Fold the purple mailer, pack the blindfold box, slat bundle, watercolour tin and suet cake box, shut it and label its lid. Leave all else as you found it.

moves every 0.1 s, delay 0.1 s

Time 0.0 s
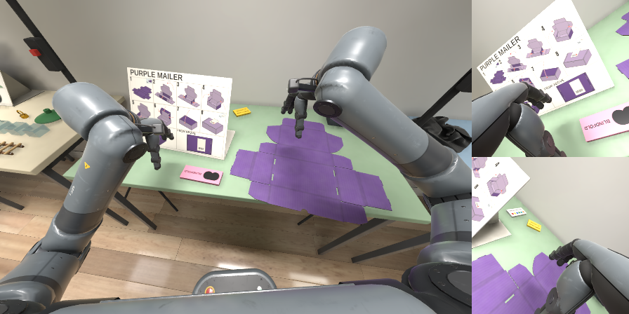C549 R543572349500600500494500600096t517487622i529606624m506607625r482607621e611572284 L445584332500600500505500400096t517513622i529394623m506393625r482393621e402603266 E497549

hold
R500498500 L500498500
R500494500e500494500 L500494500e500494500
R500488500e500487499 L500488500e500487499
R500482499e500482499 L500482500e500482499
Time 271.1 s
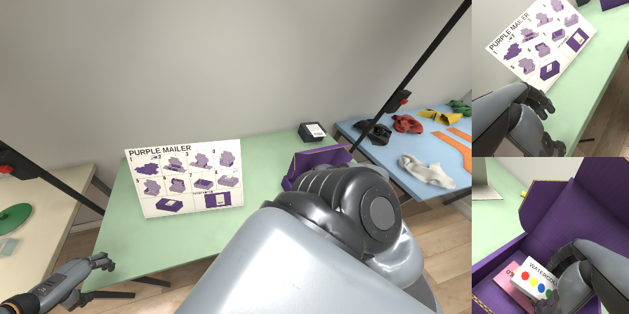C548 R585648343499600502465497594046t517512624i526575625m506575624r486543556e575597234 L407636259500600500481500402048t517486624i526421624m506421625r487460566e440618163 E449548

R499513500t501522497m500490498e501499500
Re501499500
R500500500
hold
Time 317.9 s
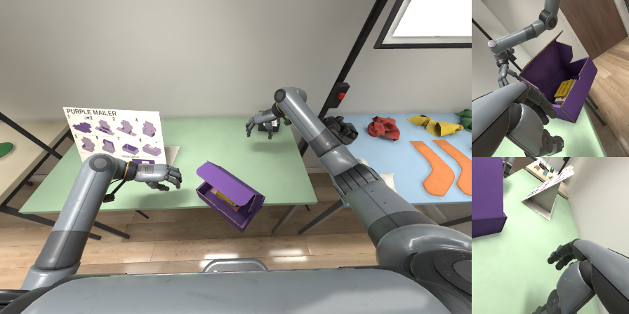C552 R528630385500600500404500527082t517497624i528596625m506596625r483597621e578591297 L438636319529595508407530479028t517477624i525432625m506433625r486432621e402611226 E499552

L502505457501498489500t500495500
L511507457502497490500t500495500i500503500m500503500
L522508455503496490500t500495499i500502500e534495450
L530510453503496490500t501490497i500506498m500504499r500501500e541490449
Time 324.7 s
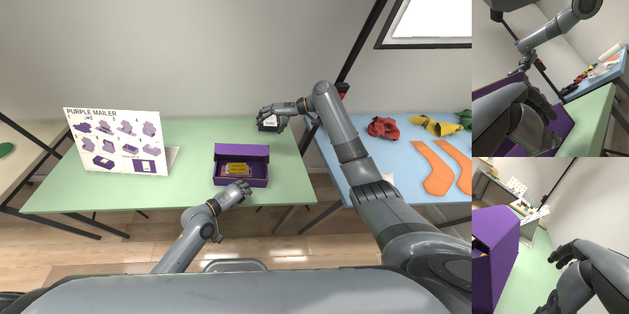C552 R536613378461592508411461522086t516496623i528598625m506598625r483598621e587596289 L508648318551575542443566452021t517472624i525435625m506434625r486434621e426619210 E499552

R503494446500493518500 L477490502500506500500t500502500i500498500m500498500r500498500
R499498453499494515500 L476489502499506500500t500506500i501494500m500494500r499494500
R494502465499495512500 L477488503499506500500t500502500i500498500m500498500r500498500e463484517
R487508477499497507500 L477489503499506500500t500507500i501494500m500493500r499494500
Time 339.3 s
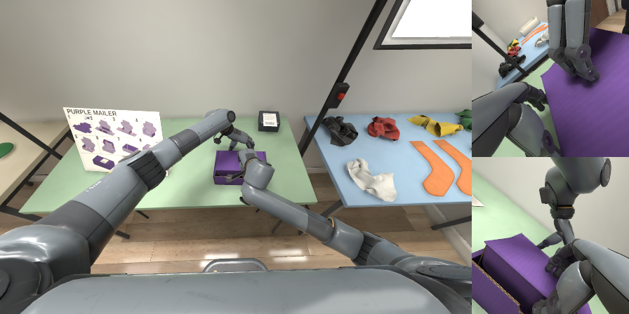C552 R508639347494597522489477597051t518509624i526575624m506577624r485571621e586615261 L507651378501600500400501494093t516508623i529399625m506399625r483399621e441584304 E499552

R501503501t499507500i500500501
R500503498497501498500t499504500i500503501m500503501r500505500 Lt502500500
R500503495495502497500i500504500m500503500r499508500 Li500498500
R500503494493501497500t499498500i501511500m500509500r499516500e497499508 Lt503500500
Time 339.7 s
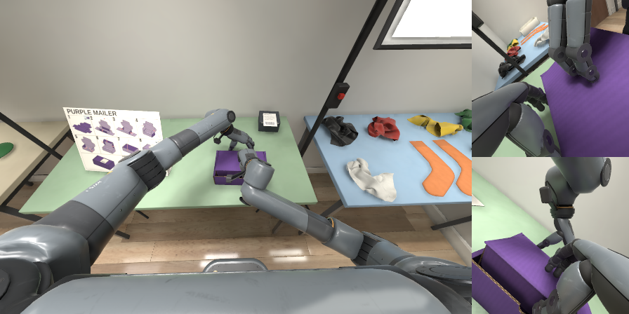C552 R508639347496598521490479597054t518508624i526578625m506579625r485573621e585615262 L507651378501600500400501495091t516507624i528401624m506399625r483399621e441584304 E499552

R500503494492501498500t499502500i500505500m500503500r499509500 Li500498500
R500503494492501498500t499496500i501510500m500508500r499511500 Li500498500
R500503494492500498500t500498500i500503500m500505500r500504500
R500505493493500499500t500493500i501507500m500510500r499508500
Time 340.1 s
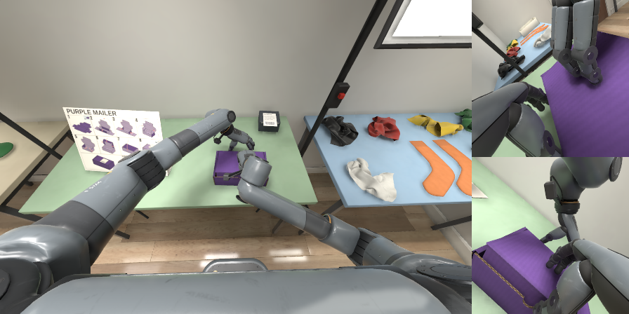C552 R508640344499599512490488599061t517508624i527586625m506586625r484585621e584614264 L507651378501600500400501495092t518507624i529399624m506399625r483399621e441584304 E499552

R500506493494500500500t500490500i501508500m500513500r499509500 L500500500t500501500
R500504495i501509499m500512499 Li500501500
R500502498i501505499m500509499 Lt499500500
Li500501500
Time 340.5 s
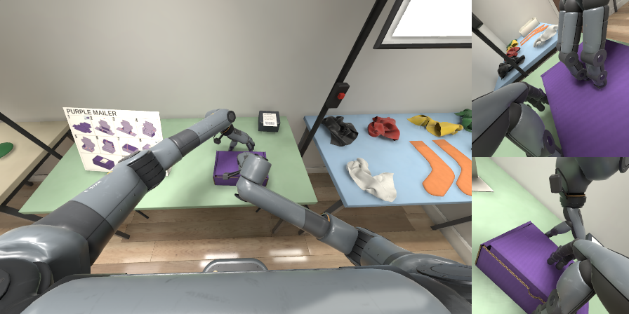C552 R508642341499600504490496599083t516498624i528595625m506600624r483595621e584615264 L507651378501600500400501495093t518508623i529398625m506399625r483399621e441584304 E499552

Rm500498501
Rm500495501
R500502499499500500500m500494501
R500504498m500494501
R500506497498500499500m500493501
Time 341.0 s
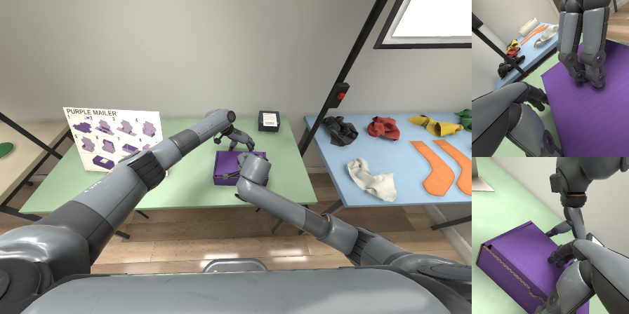C552 R508642341499600504490496599087t516496624i528597624m506602624r483596621e584615264 L507651378501600500400501495092t517507624i529399625m506399625r483399621e441584304 E499552

R500506497i500499501m500493501
R500506497498500500500i500499500m500493500
R500506498498500500500
R500506498498500500500
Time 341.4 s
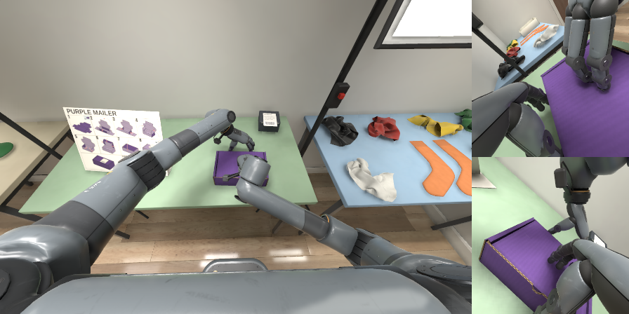C552 R508644340500600502490498599084t516496624i528596625m506597624r483596621e583615263 L507651378501600500400501495092t517507624i529399625m506399625r483399621e441584304 E499552

R500507497
R500507497497500500500
Rm500495502
Rm500494502
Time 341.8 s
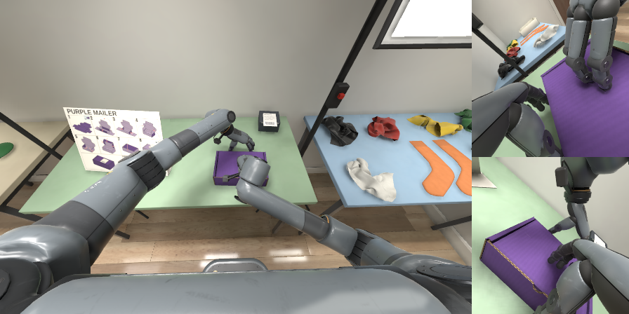C552 R508644340500600502490498599085t516496624i528596624m506598624r483596621e583615263 L507651378501600500400501495092t517507624i529399625m506399625r483399621e441584304 E499552

hold
R500504498t500501499i500498500m500493501r500498500 L500499501t500498500i500502500m500502500r500502500
R500492498t501502501i500496501m500497501 L498493506t500493502i500504501m500501500
R500479500498500500500t501511502i499492501m500494501r500496500 L495485511t500484503i499509502m500504500r500504500
R503472507501500500500t501524501i499485501m500493500 L489475509t500473502i499515502m500507500
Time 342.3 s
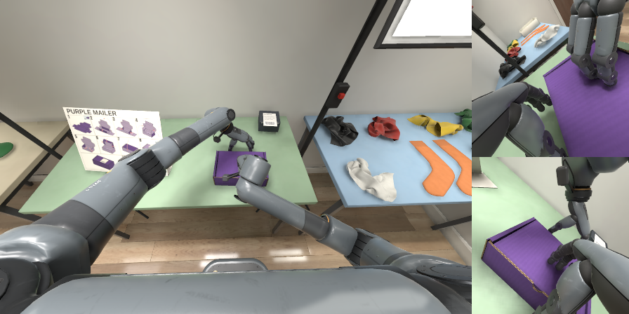C552 R508642339500600501490499600080t517497624i528594625m506595625r483595621e583615263 L507649379502600500400502495086t517504624i528402625m506400625r483401621e442584304 E499552

R507476512503501500500t501528499i499485500m500492499r500495500 L483468504t500504499i500500499m500501500r500501500
R513484521507502500500t500493498i500501499m500497500e509493507 L476465500500499500500t500509497i500497498m500502499r500502500
R518491529510502500500t499488498i500505499m500497500r500496500 L471466497499497500500t500512498i501494499m500501500r500504500
R523494537513502500500t499492499i500501500m500494501r501492500 L463474491499490500500t500490500i500506501m500506500
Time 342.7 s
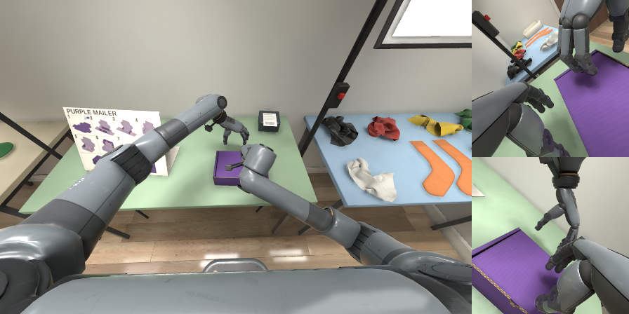C552 R512633346500600508492492599056t517513625i527583625m506588624r484590621e584613267 L498635381501600501400501494077t517499625i528406625m506404624r483404621e434580305 E499552

R525495541515503501500t500498499i500499500m500497500r500498500 L455483485499483500500t500500499i500503500m500504500
R526495542516503501500i500499500m500499500r500497500 L448488479499480500500t500500499r500503500e439504468
R526495542516503500500t500506500i500496500m500498500r500497500 L444489477499478500500t500501500m500502500r500504500e441499463
R527495543516503500500t500502500i500498500r500498500 L443490476499478500500t500485500i500507500m500507500
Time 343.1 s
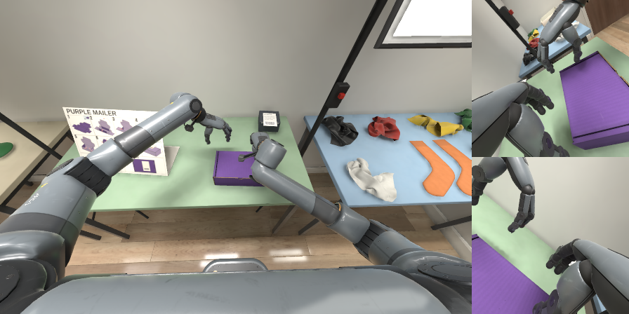C552 R524630367501595532497468595059t517508624i527584625m506585625r484585621e590610268 L475627373501600500406501465072t517497624i528409625m506409624r483409621e404581291 E499552

R527496544516503500500t500504500i500498500m500498500r501494500e503496504 L445491477499478500500t500497500i500504500m500504500r500503500
R527496544516503500500t501515498i499491499m500495499e500497505 L450491479499480501500r500503500
R527496544517503501500t500504500i500495500m500495500e496499506 L456492482499483501500t500500499i500503500m500503500r500504500
R526497543516503501500t500503500i500496500m500495500r500496500e492501507 L466494486500487500500t500489499i499507500m500505500
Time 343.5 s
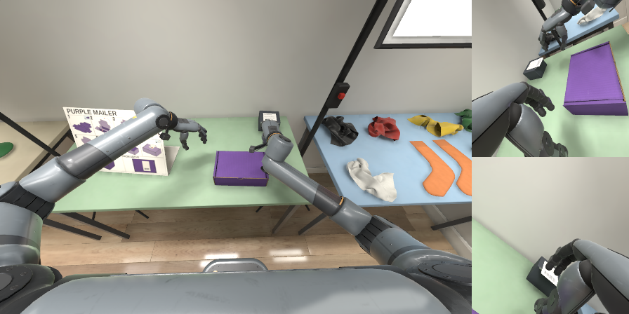C552 R536627387503585553501447585042t517519623i526576624m506579624r485579621e590609270 L453622364500600500421500439062t517492624i527414625m506414624r484413621e387577274 E499552

R524497541515503500500t500503500i500497500m500498500r500495500e489502509 L477497491500491500500t500501500i500500499m500501500
R520497535513502500500t501516497i499491498m500496499e488502509 L488498496t500503500i500499500
R517499529511502501500t500503500i500496500m500495500r500496500e488501508
R513499522508501501500t499500500i500498500r500496500 L500500500i500499500
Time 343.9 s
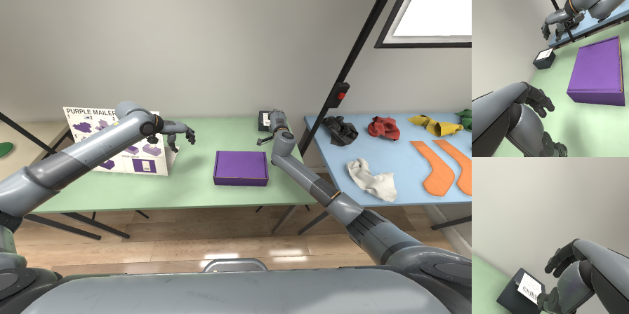C552 R545626403505573568504432573028t518527622i526570624m506575624r485574621e585609274 L446621361500600500426500432059t517491624i527415625m506415624r484414621e383575268 E499552

R509499514506501500500t499495502i500501501m500496501
R504500506t500504500i500498500m500500499
R501500502t500500501i500500501m500499500 L500500500500499500500
Rt500499500
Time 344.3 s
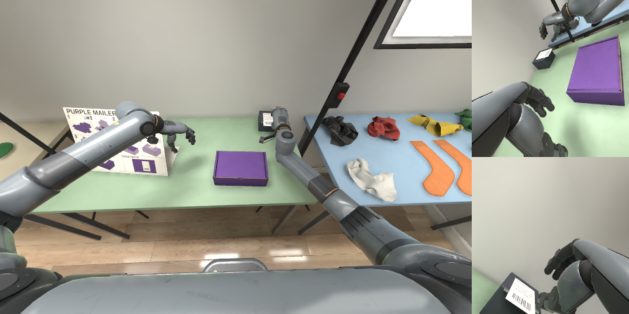C552 R548626407505570572505428570030t517525623i526570624m506572624r485571621e584609276 L446622361500600500426500432060t517491624i527415625m506415624r484414621e383575269 E499552

Ri500501500
R500502500m500499500
R500517501
R501534502
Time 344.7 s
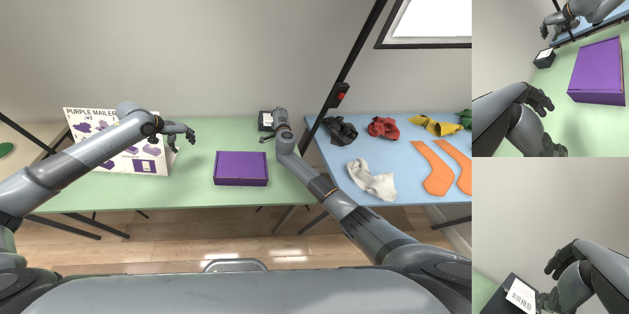C552 R548627407505569572505428569032t517522624i526571625m506571625r485571621e583609276 L446622362500600500427500432060t517491624i527415625m506415624r484414621e383575269 E499552

R501539504500501500500
R501534507
R502523513501500500500
R502514517502500500500
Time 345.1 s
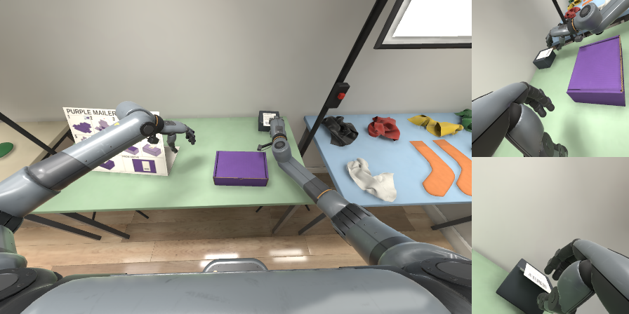C552 R548642410506569572506428569032t517522624i526571625m506571624r485571621e579610278 L446622361500600500427500432060t517491624i527415625m506415624r484414621e383575269 E499552

R502506517502500500500
R501503513502500500500
R502501511502500500500
R502500510502500500500 L500499499
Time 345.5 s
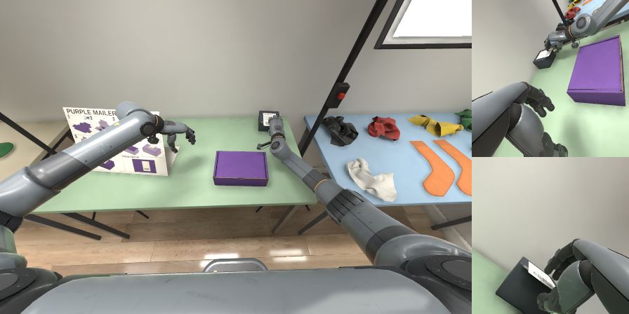C552 R549645417506566574505425566032t517522624i526571625m506571624r485571621e576605286 L446622361500600500427500432060t517491624i527415625m506415624r484414621e383575268 E499552

R501500511502500500500
R501500510
R501500506501500500500
hold
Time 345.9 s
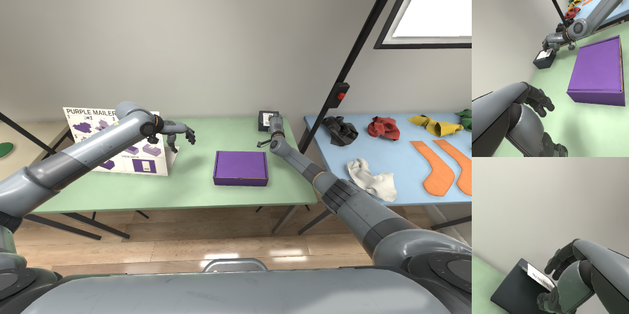C552 R549645421506565576505424564032t517522624i526571625m506571624r485571621e573601291 L446622361500600500427500432060t517491624i527415625m506415624r484414621e383575268 E499552

hold
hold
Rt500505500i500495500m500495500r501494500
hold
Rt500505500m500495500r501494500
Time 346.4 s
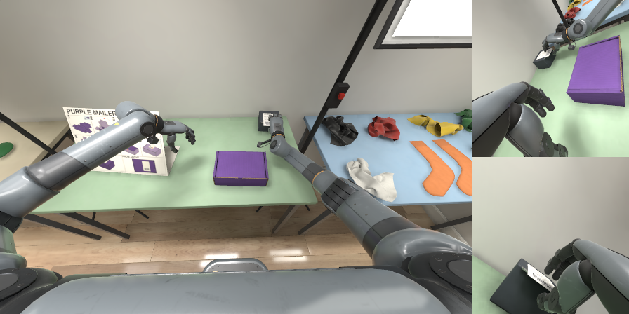C552 R549645421506564576505423564028t517524624i526569625m506569625r485569621e572600292 L446622361500600500427500432060t517491624i527415625m506415624r484414621e383575268 E499552

Rt500504500i500495500m500495500r501494500
Rt500504500i500495500m500495500r501494500
Rt500504500i500495500m500495500r501494500
Rt500504500i500495500m500495500r501494499
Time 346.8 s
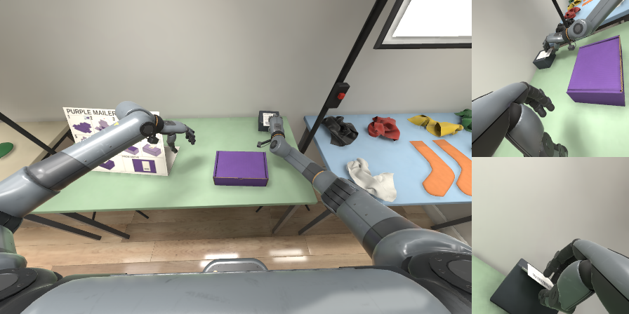C552 R549645421506564576505423564018t517529624i525564625m506563625r486562621e572600292 L446622361500600500427500432060t517491624i527415625m506415624r484414621e383575268 E499552

Rt500504500i500495500m500495500r501494499
Rt500504500i500495500m500495500r501494500
Rt500505500i499495500m500495500
Rt500505500i499495500m500495500r500497500
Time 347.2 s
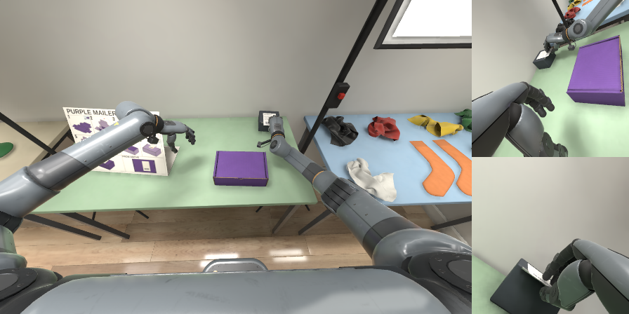C552 R549645421506564576505423564008t517533624i524558625m506557625r487555621e572600292 L446622361500600500427500432060t517491624i527415625m506415624r484414621e383575268 E499552

Rt500505500i500495500m500495500
Rt500506499i500499499m500500499
Rt501508497i500495498m500497498r500496500
Rt502515494i499491496m500495497
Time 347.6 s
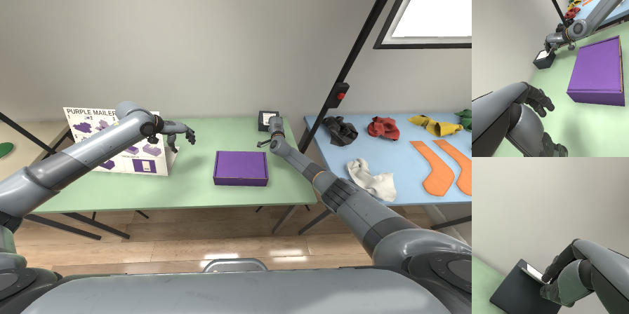C552 R549644421506564577505423564003t517536624i524555625m506555625r487552621e573600292 L446622361500600500427500432060t517491624i527415625m506415624r484414621e383575269 E499552

Rt502520492i499487495m500492497r500496498
Rt502519493r500495498
hold
Rt502516494r500496498
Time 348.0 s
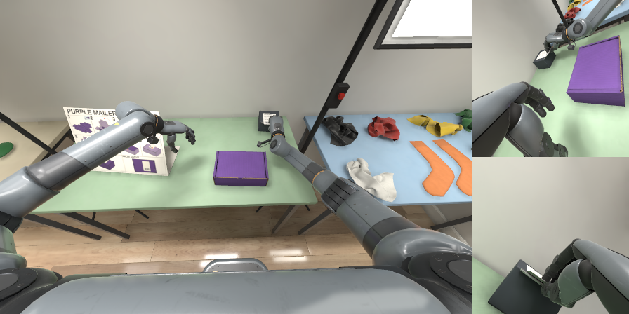C552 R549644422507564577505423563000t517539623i524553625m506554625r487551621e573600292 L446622361500600500427500432060t517491624i527415625m506415624r484414621e383575269 E499552

Rr500495498
hold
R500501500r500496498
R500497500
R500494500
